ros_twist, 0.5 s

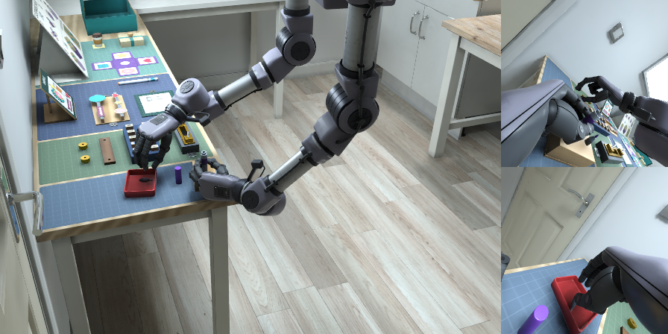R 440 -114 65, 31 21 -93, 77 51 38, 19, tips 15 30 124, 22 64 126, 5 64 125, -11 40 66, -27 38 59. L 299 -77 75, 14 -99 0, -99 -14 0, 10, tips 15 -34 124, 21 -58 125, 5 -59 124, -12 -43 55, -28 -40 51. Base. Camera 444 1184 854, -18 -83 -53, -98 21 1

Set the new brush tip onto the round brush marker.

right_twist: {linear: {x: -0.206, y: -0.029, z: 0.054}, angular: {x: -0.28, y: 0.49, z: -0.17}}
right_gripper: {position: 0.019}
right_thumb: {thumb_x: 0.000, thumb_y: 0.000, thumb_z: 0.000}
right_index: {index_x: 0.000, index_y: 0.000, index_z: 0.000}
right_middle: {middle_x: 0.000, middle_y: 0.000, middle_z: 0.000}
right_ring: {ring_x: 0.000, ring_y: 0.000, ring_z: 0.000}
right_little: {little_x: 0.000, little_y: 0.000, little_z: 0.000}
left_twist: {linear: {x: 0.000, y: 0.000, z: 0.000}, angular: {x: 0.00, y: 0.00, z: 0.00}}
left_gripper: {position: 0.000}
left_thumb: {thumb_x: 0.000, thumb_y: 0.000, thumb_z: 0.000}
left_index: {index_x: 0.000, index_y: 0.000, index_z: 0.000}
left_middle: {middle_x: 0.000, middle_y: 0.000, middle_z: 0.000}
left_ring: {ring_x: 0.000, ring_y: 0.000, ring_z: 0.000}
left_little: {little_x: 0.000, little_y: 0.000, little_z: 0.000}
cmd_vel: {linear: {x: 0.000, y: 0.000}, angular: {z: 0.000}}
